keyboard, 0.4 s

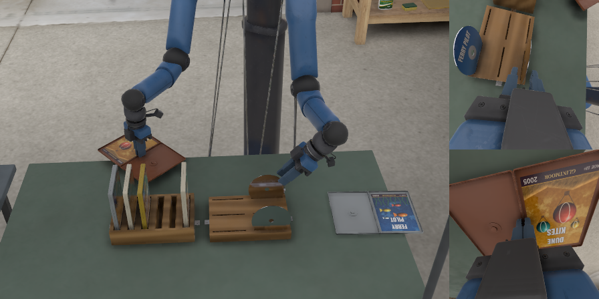R -327 1252 1554, -1 100 0, -71 -1 70, 5. L 159 1182 1329, -67 74 -2, -4 -1 100, 28. Base. Camera 1303, -1 63 78, 100 2 0

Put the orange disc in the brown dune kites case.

R> d73 r3 s12 q16 x5 L> a7 f8 x28
